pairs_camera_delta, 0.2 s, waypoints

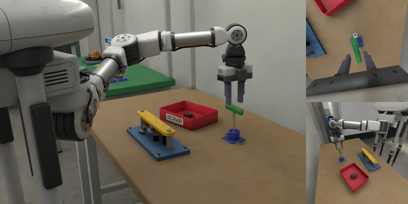R 279 -7 1225, 5 96 29, 92 -16 37, 38. Base. Camera 1340, -5 -95 -30

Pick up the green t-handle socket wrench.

position x=+1 y=+18 z=+7 rotation rx=+0.0 ry=+0.0 rz=+0.1 | base forward=+0 left=+0 turn_left=+0.0
